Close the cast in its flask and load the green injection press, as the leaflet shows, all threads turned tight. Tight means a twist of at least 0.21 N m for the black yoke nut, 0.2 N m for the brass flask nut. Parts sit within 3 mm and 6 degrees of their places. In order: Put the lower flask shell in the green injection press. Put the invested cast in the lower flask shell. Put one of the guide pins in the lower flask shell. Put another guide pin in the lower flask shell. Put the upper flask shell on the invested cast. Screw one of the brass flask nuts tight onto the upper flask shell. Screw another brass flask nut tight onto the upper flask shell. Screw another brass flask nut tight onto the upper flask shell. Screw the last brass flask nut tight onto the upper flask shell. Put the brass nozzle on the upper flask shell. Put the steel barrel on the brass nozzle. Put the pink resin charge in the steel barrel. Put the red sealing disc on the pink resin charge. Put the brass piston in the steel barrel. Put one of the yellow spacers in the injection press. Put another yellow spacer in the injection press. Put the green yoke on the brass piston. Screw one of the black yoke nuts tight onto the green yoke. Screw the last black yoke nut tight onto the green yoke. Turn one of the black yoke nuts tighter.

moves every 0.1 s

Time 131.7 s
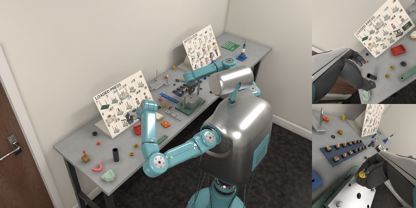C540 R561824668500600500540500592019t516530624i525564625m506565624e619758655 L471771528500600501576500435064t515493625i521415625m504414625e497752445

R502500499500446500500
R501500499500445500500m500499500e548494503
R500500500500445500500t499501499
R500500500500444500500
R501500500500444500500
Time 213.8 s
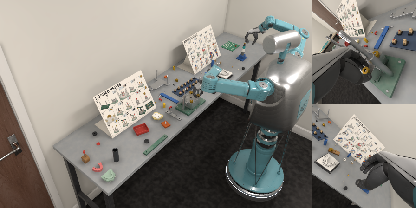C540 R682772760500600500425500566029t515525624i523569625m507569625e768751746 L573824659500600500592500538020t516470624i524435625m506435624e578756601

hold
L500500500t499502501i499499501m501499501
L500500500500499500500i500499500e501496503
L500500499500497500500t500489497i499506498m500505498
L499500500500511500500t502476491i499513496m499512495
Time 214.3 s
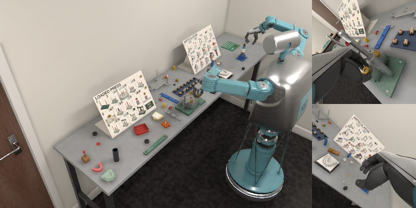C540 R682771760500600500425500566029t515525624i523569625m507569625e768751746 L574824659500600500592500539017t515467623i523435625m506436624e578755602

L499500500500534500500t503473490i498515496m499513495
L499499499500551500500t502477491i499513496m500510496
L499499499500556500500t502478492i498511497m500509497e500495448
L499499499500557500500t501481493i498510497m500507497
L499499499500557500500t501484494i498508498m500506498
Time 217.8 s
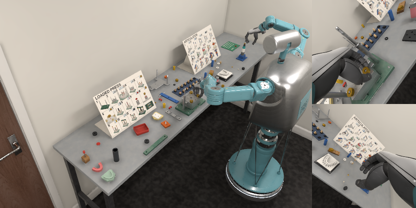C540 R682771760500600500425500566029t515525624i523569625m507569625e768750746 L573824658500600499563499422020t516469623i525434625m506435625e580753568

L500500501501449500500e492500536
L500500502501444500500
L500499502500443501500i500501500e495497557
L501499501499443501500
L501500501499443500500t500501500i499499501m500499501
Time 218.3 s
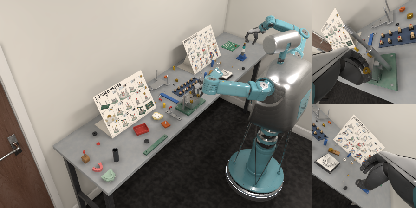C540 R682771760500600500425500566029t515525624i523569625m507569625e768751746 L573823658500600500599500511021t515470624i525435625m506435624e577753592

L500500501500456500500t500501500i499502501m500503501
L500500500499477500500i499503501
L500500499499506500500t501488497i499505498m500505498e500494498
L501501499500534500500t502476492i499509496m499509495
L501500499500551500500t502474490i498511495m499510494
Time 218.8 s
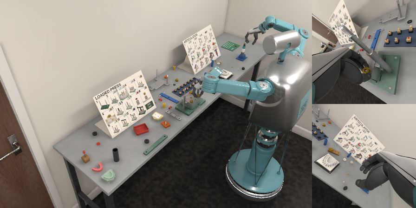C540 R682772760500600500425500566029t515525624i523569625m507569625e768751746 L574824658500600500600500509015t516467623i524437624m506438624e578754597

L500499499500556500500t501479492i498510497m500509496e499497445
L499500499500557500500i498511497
L499499499500557500500t501480493e507500446
L499499500500554500500t501481493i499510497
L500500500500548499500t500483494i499509497m500508497e507495470
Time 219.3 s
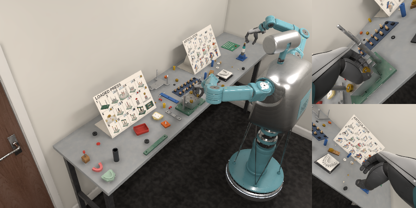C540 R682771760500600500425500566029t515525624i523569625m507569625e768751746 L573824658500600499562499422014t516466623i524436625m506437624e580754571

Re500501500 L500500500501542499500t500488496i499507498m500506498
L500499500501528500500t500495499i499503499m500502499
L500499500501512500500t501500500i500499500m500499500e502502494
Re500500500 L500500500500491500500t501501500i500498500
L501500500500472500500t501501500i500498500m500499500e497504508
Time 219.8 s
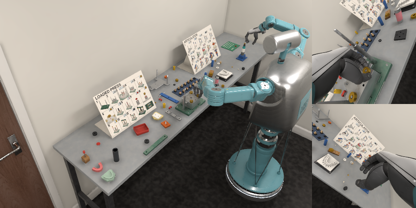C540 R682772760500600500425500566029t515525624i523569625m507569625e768750746 L573824658500600500544500410019t516468624i524434625m506435625e581753566

L501501501500460500500t500501500
L500499501500452500500
L500499501500446500500m500500499
L500499501500444501500t500500499i500501500e494497554
L500500502500443501500
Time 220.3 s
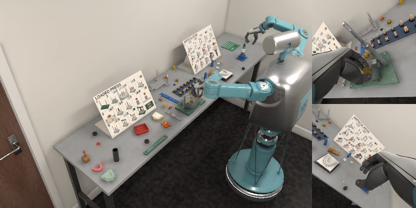C540 R682771760500600500425500566029t515525624i523569625m507569625e768751746 L573823658500600500598500480020t516470623i524434625m506435624e578753583

L500500501500443500500e501502556
L500502500499448500500t499503501i500501500m500501501
L500500501499466500500t499504501i500503500m500502501
L501500500499490500500
L501500499500520500500t500492498i499502499m500502499
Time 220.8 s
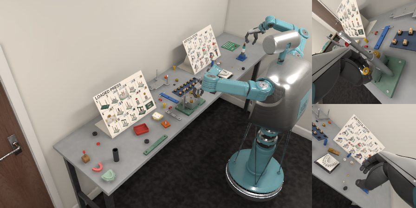C540 R682771760500600500425500566029t515525624i523569625m507569625e768751746 L573823659500600500594500535022t515473624i524436625m506436625e578755601

L500501499500544500500t502477493i498509497m500509496e497493464
L500500499500555500500t504466486i497515494m500514493
L500500499500557500500t503470487
L500500499500557500500t502472488i498515495m499514494e505500444
L499499499500556500500t502474490i499514496m499513495
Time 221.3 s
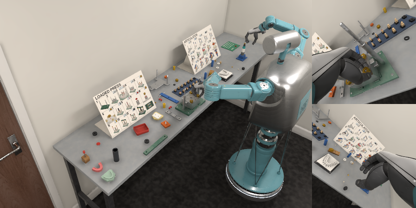C540 R682771760500600500425500566029t515525624i523569625m507569625e768751746 L573824658500600499581500442014t516466623i523437624m506437624e578753578

L499500499500551500500t501477491i499513496m499512495
Re500500500 L500500499500545499500t501480493i498511497m500510496e507493477
L499500500501535499500t500489496i498505498m500505498
L499499500501521500500t501499500i499501500m500501500
L500500500500502501500t501501500i500499500m500499500
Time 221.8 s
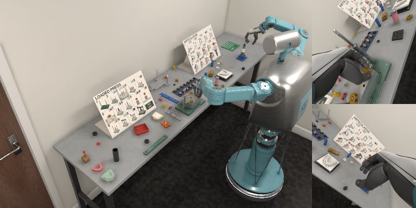C540 R682771760500600500425500566029t515525624i523569625m507569625e768751746 L573823658500600500533500406017t516468624i524436625m505436625e581752566

L501501500499480500500t501501500i500499500m500499500
L501500500500465500500t500501500i500498500m500498500
L500500501500456500500
L499500501500449500500m500500499
L500500501500445501500i500501499m500501499e492499548
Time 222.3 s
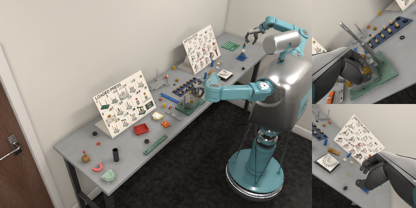C540 R682771760500600500425500566029t515525624i523569625m507569625e768751746 L573824658501600499587499451021t516470624i524434625m505434624e579753575

L501499502500443501500
L500499502500443501500t501500499i500501499m500501500e499498557
L500500501500443500500i500501500
L501500500500457500500
L501501500499479500500
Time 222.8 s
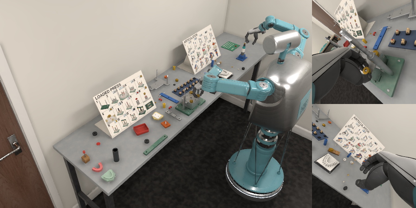C540 R682771760500600500425500566029t515525624i523569625m507569625e768751746 L573824658500600500593500537020t516470623i524435625m505435624e578755600

hold
Lt499501501i500499501m501499501
Lt499497500i499501500m501501500
Lt499496500
Lt500498500i500501500m500501500
L499499500501501500500t500503500i500499500m500498500
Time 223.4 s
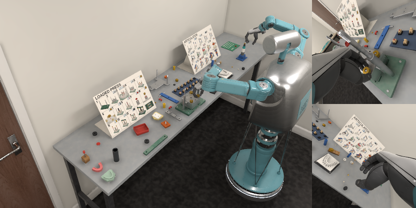C540 R682771760500600500425500566029t515525624i523569625m507569625e768751746 L573824658500600500592500538019t516469623i524435625m506435625e578755602

Lt499505501i500498500m500497501
Lt499505501i500498500
hold
hold
L501501500499498500500t500496500i500502500m500504500
L501501501499500500500t500495500i500504500m500505500
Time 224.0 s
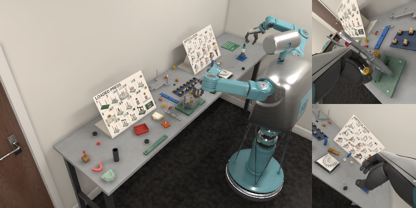C540 R682771760500600500425500566029t515525624i523569625m507569625e768751746 L573824658500600500592500539023t515472624i524434625m506434626e578755601

L500500501500519500500
L500500500500542500500t500497499i500499500m500501499e497491466
L501500498500554500500t501492498i500502499m500504498
L501500498500556500500t501487496i499504498m500505497
L500500499500556499500t501485495i499508498m500507497e504501444
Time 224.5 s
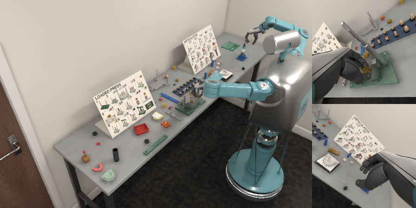C540 R682771760500600500425500566029t515525624i523569625m507569625e768751746 L574824658500600499592500461016t516467623i524435625m506437625e578753584

L500500500500556499500t501485495i499508498m500508497
L500499500500551500500t501484494i499509497e508500461
L500499500500546500500m500508497e507493476
L500499501501537500500t500491497i499505499m500505498
L500499501501522500500t500499500i500501500m500501500
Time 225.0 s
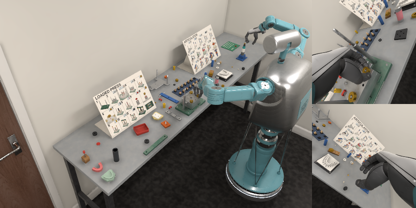C540 R682771760500600500425500566029t515525624i523569625m507569625e768750746 L573824658500600499536500407015t516467623i524436625m506437625e581752567

L500499501501504500500t500501500i500499500m500499500
L501500501500483500500t500501500i500498500m500498500
L501500500500467500500
L501500501500457500500
L500500501500449500500e492499537
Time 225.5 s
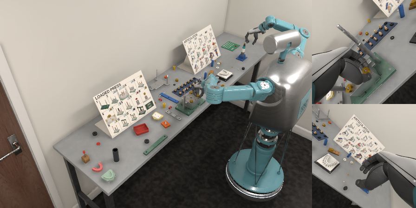C540 R682771760500600500425500566029t515525624i523569625m507569625e768750746 L574824658500600500574499433020t516469624i524434625m506434625e580753571

L500499502500445500500
L500499501500443501500i500501500
L500500501500443501500e498500555
L500500501499443500500
L500500501499454500500t500502501i500503501m500503501
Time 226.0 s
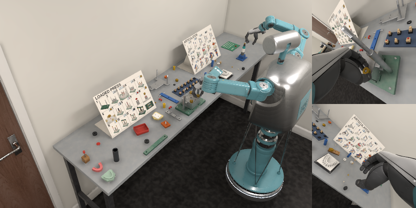C540 R682772760500600500425500566029t515525624i523569625m507569625e768751746 L573823659500600500596500527020t515469624i524435625m506434625e578753597

L501500500499474500500t501492498i499503499m500504499
L501500499499503500500t502480493i498508497m500509496
L500500499500532500500t502478492i498509496m500509495e498493476
L500500499500550500500t501483494i498508497m500508496
L500499499500556500500t500485495i499508498m500507497e499494447
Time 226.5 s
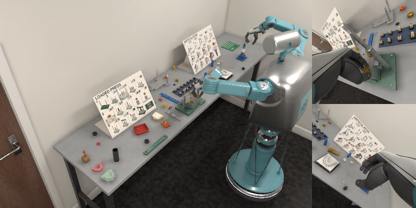C540 R682771760500600500425500566029t515525624i523569625m507569625e768751746 L574824658500600499600500491015t516466623i523436624m506437624e577753593

L499499499500557500500t500483494i499509498m500508497
L499500499500557500500t501481493i499510497m500509497
L500499500500554500500m500508497e508499456
L500500500500549500500t500483494i498508497
Re500499499 L500500500501543499500t500487496i498506499m500506498e506492481
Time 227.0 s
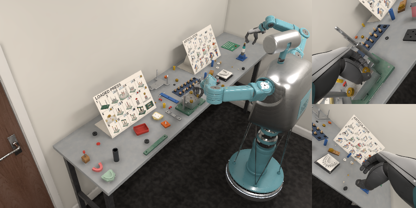C540 R682771760500600500425500566029t515525624i523569625m507569625e768750746 L573824658500600499551499414014t516466623i524437624m506437624e580752569

L499499500501530500500t500494498i499502499m500503499
L499499501501514500500t501500500i501500500m500501500
L500500500500493500500t500501500i501499500m500499500
L501500500500473500500t500501500i500498500m500498500
L501500501500461500500
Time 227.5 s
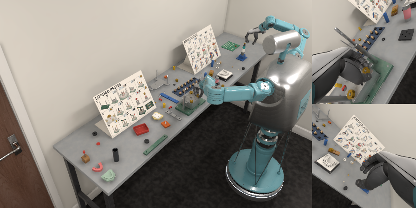C540 R682771760500600500425500566029t515525624i523569625m507569625e768750745 L574824658500600499556499417019t516469624i524435625m506434625e581752568

L500500501500453500500
L500499501500447500500
L500499502500444501500i500501500e493499551
L501500502500443501500
L500500501500443501500e501502557
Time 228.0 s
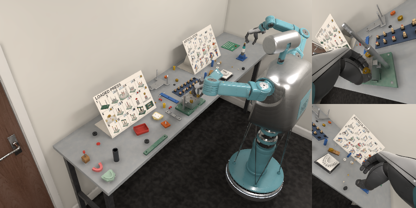C540 R682771760500600500425500566029t515525624i523569625m507569625e768750746 L574824659500600500600500498020t516470624i524435625m506434625e577753589

L500500500499446500500t499502501i500500501m501502501
L500500500499464500500t500497499i499500500m500501499
L501501500499487500500t501484495i499507498m500507497
L500500500500518500500t502473490i498513496m499512495e499494488
L500500499500543500500t502479493i499511497m500510497
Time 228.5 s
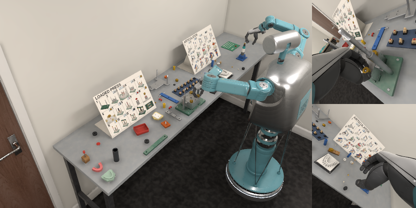C540 R682771760500600500425500566029t515525624i523569625m507569625e768750745 L574824659500600500598500521014t516466623i524437625m506437624e578754600

L500500499500555500500t502479492m500510496
L499500499500557500500e501497446
Re499504502 L499500499500557500500t501482493i498509497m500508496
L500500500500556500500t500484494i498507498m500507498
L500500500500552499500t500486495i498506498m500506498e508501461
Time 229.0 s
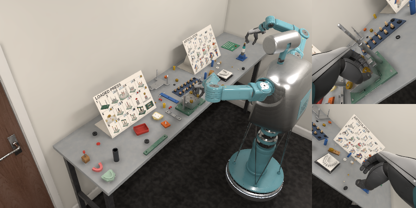C540 R682772760500600500425500566029t515525624i523569625m507569625e768751746 L573824658500600499570499429014t516466623i524437625m506437624e579753574

L500500500501546499500t500487496m500506498e507493474
L499500500501537500500t500492498i499503499m500504499
L499499501501522500500t500499500i500501500m500501500
L500500501500504500500t500501500i501500500m500499500
L501500500500483500500i500499500m500498500
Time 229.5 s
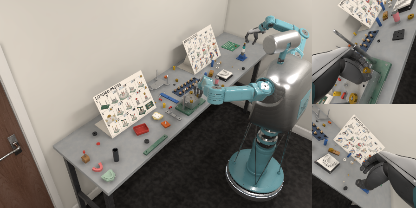C540 R682771760500600500425500566029t515525624i523569625m507569625e768751746 L573824658500600500538500408018t516469624i524436625m506436625e581751567

L501500500500467500500t500501500i500498500m500498500
L500500501500456500500
L500500501500449501500
L500500501500445501500t500500499e492499547
L501500502500444500500i500501500
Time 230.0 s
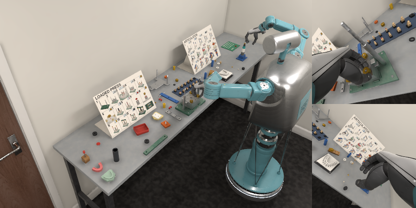C540 R682772760500600500425500566029t515525624i523569625m507569625e768751746 L573824658500600500595500468020t516469624i524434625m506434625e578753580

L500500501500443500500e499500557
L500500501499443500500m500501500
L500500500499454501500t499503501
L501500500499474500500t500490498i499505499m500505499
L500500500499503500500t502476491i498512496m500512495e500497499
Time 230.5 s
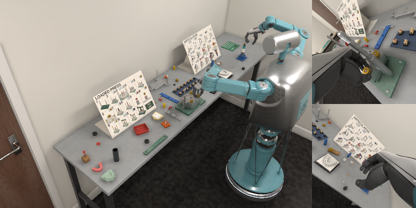C540 R682771760500600500425500566029t515525624i523569625m507569625e768751746 L573824659500600500592500539016t515468623i524436625m506436625e578755602

L500500500500532500500t504467485i497517494m500516493e498493477
L500499499500550500500t503474489i498514495m500512494
L500499499500556500500t502480493i498511497m500510496e499494448
L499499499500557500500t501481493
L500499499500557500500i498511497
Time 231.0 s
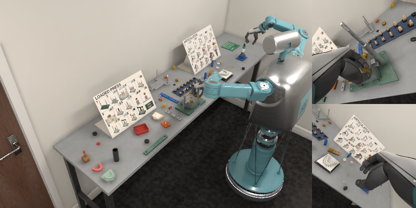C540 R682771760500600500425500566029t515525624i523569625m507569625e768751746 L573824658500600499588500452014t516466623i523437625m506437624e578752582

L500500500501553500500t501483494i499510497m500508497e508502455
L500500500500548499500t501486495i499508497m500507497
L500500500500543499500t501489497i499506498m500505498e505492483
L500499500501530500500t500496499i499502499m500502499
L500499501501514500500t500501500i499500500m500501500
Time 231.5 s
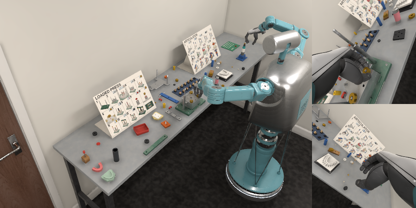C540 R682772760500600500425500566029t515525624i523569625m507569625e768751746 L573824658500600500535500406016t516468623i524437625m506437624e581751567

L501500500500493500500i500499500m500499500
L501500500499473500500t500501500i500498500m500498500
L501500500500461500500i500498500
L500500501500453501500
L500500501500447501500
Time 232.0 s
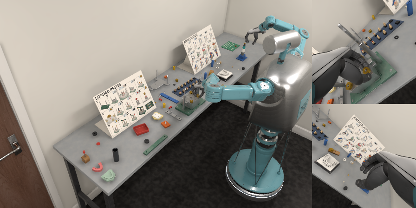C540 R682771760500600500425500566029t515525624i523569625m507569625e768751746 L573824658500600499581499441020t515469623i524434625m506434625e579752573

L500499502500444501500e493498551
L500500502500443500500i500501500
L500500501500443500500e501501555
L500500501500447501500m500501500
L501500500499466501500t501500499
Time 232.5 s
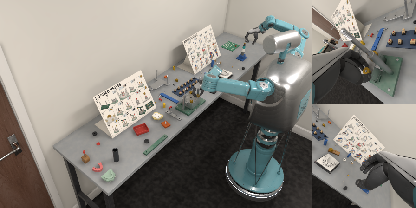C540 R682771760500600500425500566029t515525624i523569625m507569625e768751746 L573824659500600500594500533020t515470624i524435625m506435625e578753599

L501501500499487500500
hold
hold
hold
L500500500500498500500t499500502i500499501m500503501
L500499500500500500500m500499501
